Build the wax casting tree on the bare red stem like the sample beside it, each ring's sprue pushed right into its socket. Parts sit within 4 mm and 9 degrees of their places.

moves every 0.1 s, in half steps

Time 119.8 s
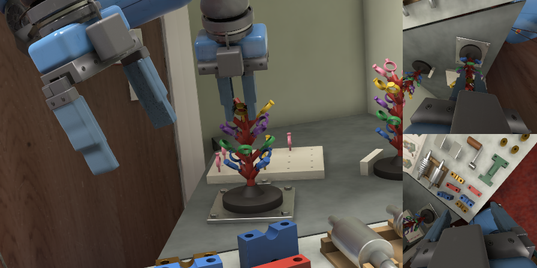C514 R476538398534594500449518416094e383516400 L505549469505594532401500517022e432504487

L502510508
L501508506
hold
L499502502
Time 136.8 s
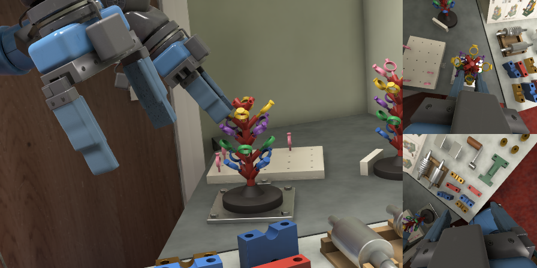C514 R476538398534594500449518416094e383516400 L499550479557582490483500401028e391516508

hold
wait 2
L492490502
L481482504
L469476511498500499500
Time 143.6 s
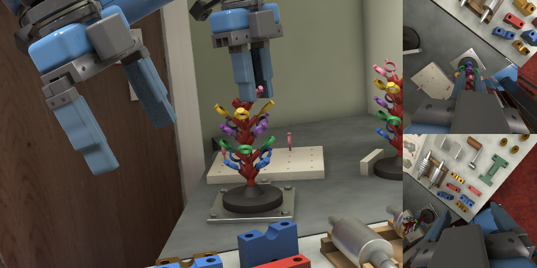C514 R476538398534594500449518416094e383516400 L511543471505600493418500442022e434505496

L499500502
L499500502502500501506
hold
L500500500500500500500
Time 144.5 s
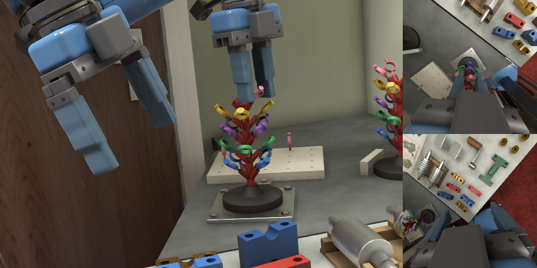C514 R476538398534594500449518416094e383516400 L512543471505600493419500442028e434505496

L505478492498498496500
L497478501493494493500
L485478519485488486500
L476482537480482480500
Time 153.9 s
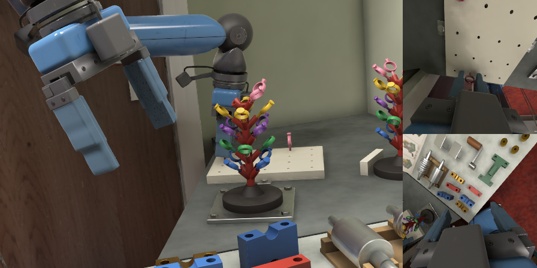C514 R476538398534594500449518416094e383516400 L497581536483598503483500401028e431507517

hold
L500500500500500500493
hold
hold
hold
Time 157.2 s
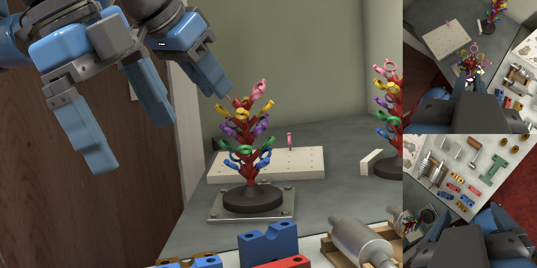C514 R476538398534594500449518416094e383516400 L498539472546582533558500418022e408514497

hold
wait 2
L502502501
L505504503
L507506504
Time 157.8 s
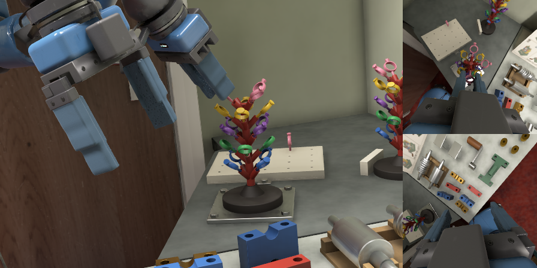C514 R476538398534594500449518416094e383516400 L499540473546582533558500418022e408514497

L507508504
L508510505
L507510507
L506510506
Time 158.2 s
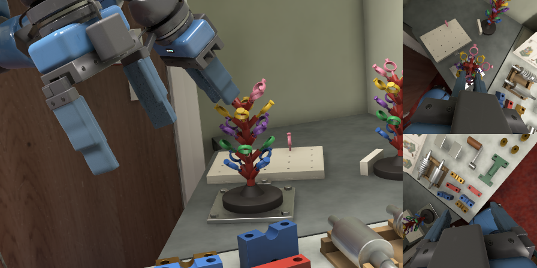C514 R476538398534594500449518416094e383516400 L500542474546582533558500418022e408514497

L503508502
L502504501
hold
hold
L500500500500500500506
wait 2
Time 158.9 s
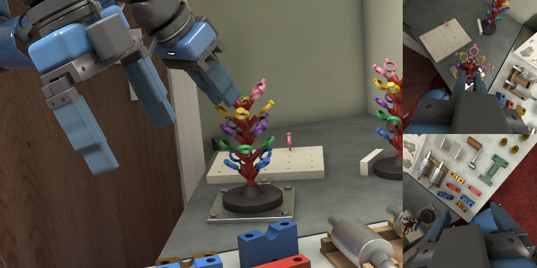C514 R476538398534594500449518416094e383516400 L501543474546582533558500418022e408514497

hold
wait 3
L500500500
hold
hold
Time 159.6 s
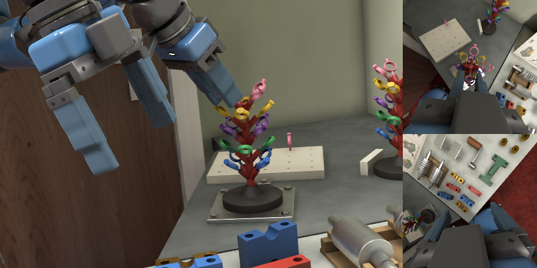C514 R476538398534594500449518416094e383516400 L501543474546582533558500418028e408514497

L493490496
L485480490
L478468493500504500500
L479458503500508500500
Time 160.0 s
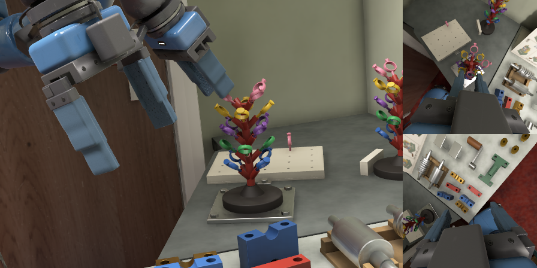C514 R476538398534594500449518416094e383516400 L497538473547582532556500417028e407514497

L488458526499512502500
L502466549497518505500
L519482574497526505500
L534500591498530506500
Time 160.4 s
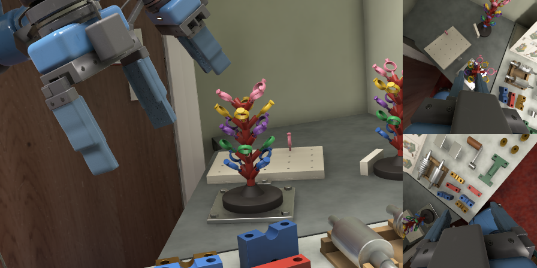C514 R476538398534594500449518416094e383516400 L499532486549584522542500409028e404515502

L547526597500530507500
L554548597500530507500
L557566592500528507500
L559576586501526506500
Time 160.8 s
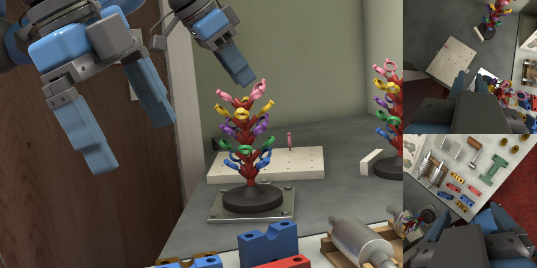C514 R476538398534594500449518416094e383516400 L511543506548587511520501402028e406515506

L559580581501526506500
L559582581501526506500
L557580585500528504500
L553576587498528503500
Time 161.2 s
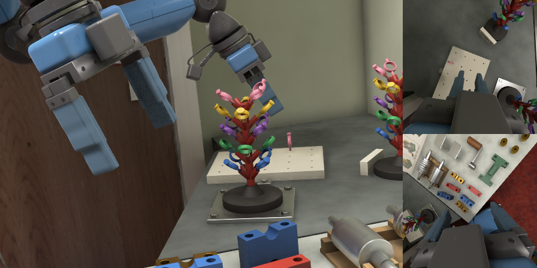C514 R476538398534594500449518416094e383516400 L524561525545589501499501400028e417513511

L548570581499526502500
L540566571499524502500
L526560548499518502500
L514552526501510503500
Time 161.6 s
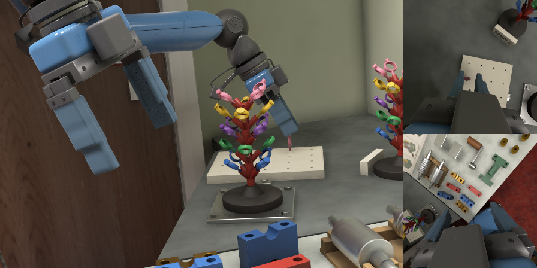C514 R476538399534594500449518416094e383516400 L532575538544590493484500401028e430507519

L505540510
L502524501
L499510497
hold
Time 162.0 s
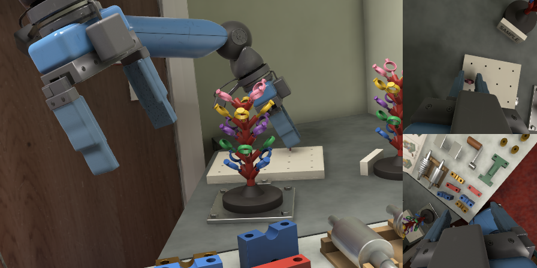C514 R476538398534594500449518416094e383516400 L532580539543590493483500401028e434505521

hold
L500500500500500500493
hold
hold
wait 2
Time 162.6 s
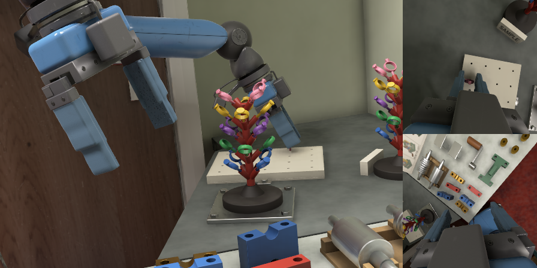C514 R476538398534594500449518416094e383516400 L532580539543590493483500401022e434505521

hold
hold
hold
L500488500
L498472499
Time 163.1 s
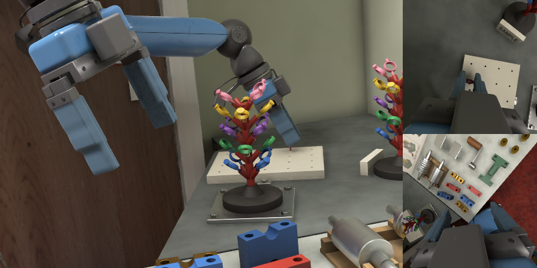C514 R476538398534594500449518416094e383516400 L532578539543590493483500401022e433505521

L494456491498504496500
L488444482494510491500
L473436464489518484500
L462432444484526477500
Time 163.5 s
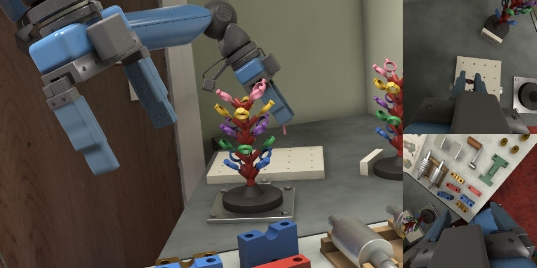C514 R476538398534594500449518416094e383516400 L528566533550585483473496404022e425509519

L450428427481534471500
L439422413478538464500
L433422404475540462500
L433424402475542462500
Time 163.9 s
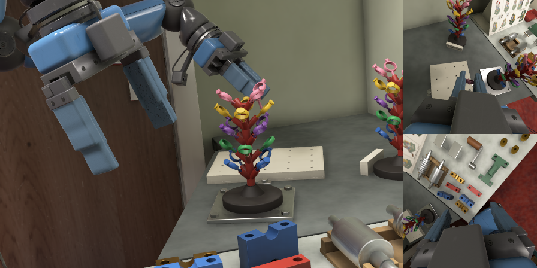C514 R476538398534594500449518416094e383516400 L515549514560565454445492417022e407515513

L437430402476542463500
L440436404478540464500
L450448415480534468500
L462464430481528474500
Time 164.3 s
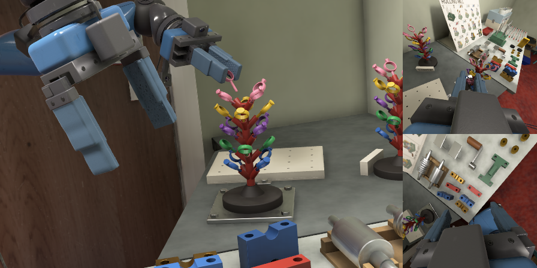C514 R476538398534594500449518416094e383516400 L503536495558541430424497435022e394516509

L478484443486520481500
L491498456492512487500
L500508471
L505512484498502499500
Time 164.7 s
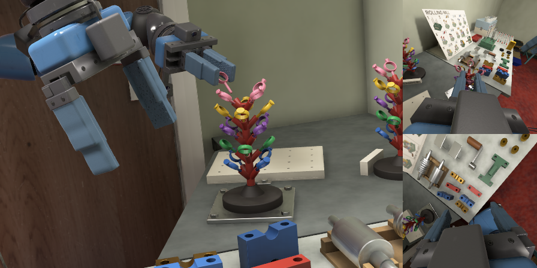C514 R476538398534594500449518416094e383516400 L501536486555533423419500442022e392516508

hold
L501502498
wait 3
L501502498
L503504495
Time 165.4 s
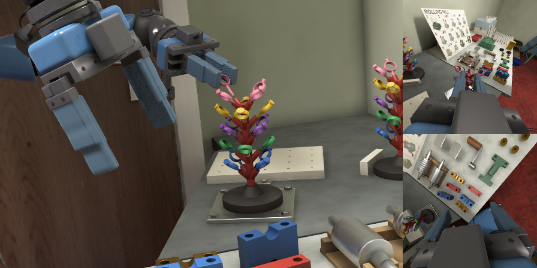C514 R476538398534594500449518416094e383516400 L501537486555533423419500442022e393516508

L504506493
L504508493
L504510493
L505510492
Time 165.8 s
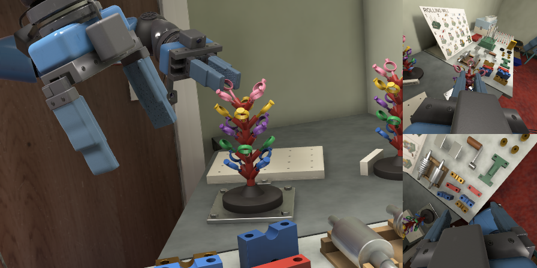C514 R476538398534594500449518416094e383516400 L502539484555533423419500442022e393516508

L504510493
L503508495
hold
hold
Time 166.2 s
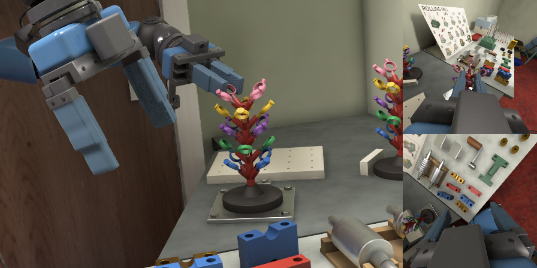C514 R476538398534594500449518416094e383516400 L503540483555533423419500442022e394516508

L500500500500500500506
hold
hold
hold
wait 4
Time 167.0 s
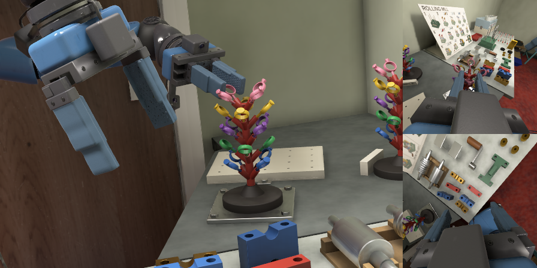C514 R476538398534594500449518416094e383516400 L503540483555533423419500442028e394516508

L496492507
L490484512500500500540
L484478521505500503540
L479476529513502509540
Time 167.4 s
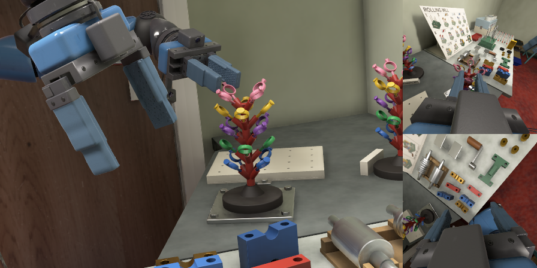C514 R476538398534594500449518416094e383516400 L501537486554534423418500442028e392516508

L476482534524502518540
L473490535534502524540
L472496539539500528540
L472498539539500528538
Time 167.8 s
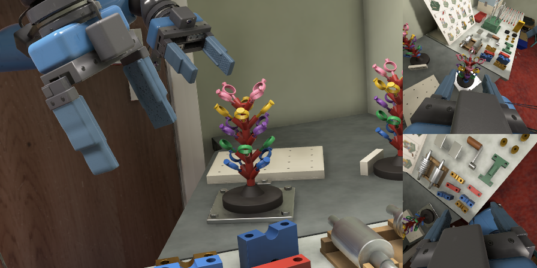C514 R476538398534594500449518416094e383516400 L495535494546560434418500443068e394516509

L474496536532500523500
L479494532522500517500
L485496524512500510500
L489496514505500503500
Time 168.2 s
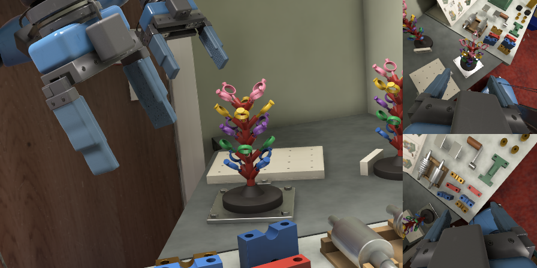C514 R476538398534594500449518416094e383516400 L491534501537576447418500442094e397516510

L493496507
hold
L500500500
hold
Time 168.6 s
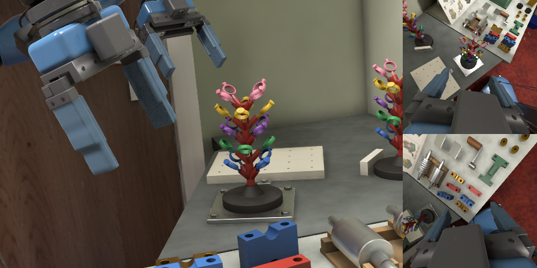C514 R476538398534594500449518416094e383516400 L490533502537576447418500442094e397516509

hold
hold
hold
hold
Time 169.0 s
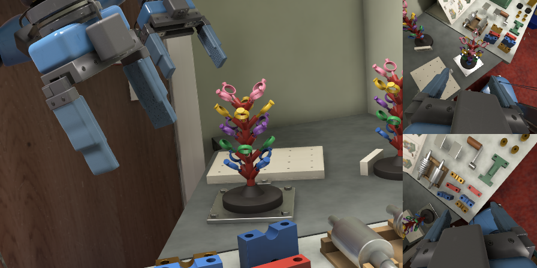C514 R476538398534594500449518416094e383516400 L490533502537576447418500442094e397516509

hold
hold
hold
hold
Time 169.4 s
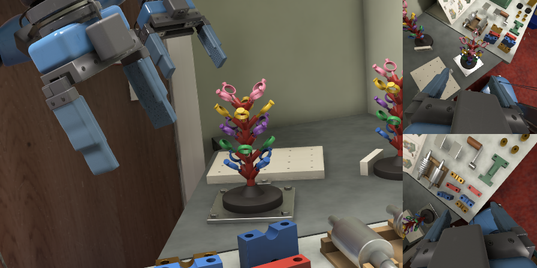C514 R476538398534594500449518416094e383516400 L490533502537576447418500442094e397516509

done
